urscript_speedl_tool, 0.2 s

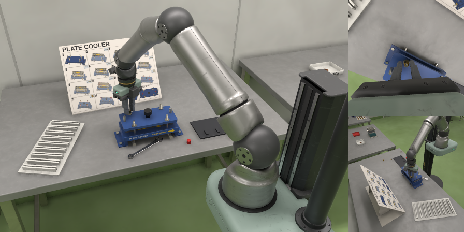R -167 748 1114, 0 100 0, 63 0 78, 22. Camera 856, 1 57 82, 100 -2 0

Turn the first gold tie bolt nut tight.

speedl(in_tool([0.003, -0.001, 0.004, -0.01, 0.01, -2.24]), a=5)
rq_move(204)
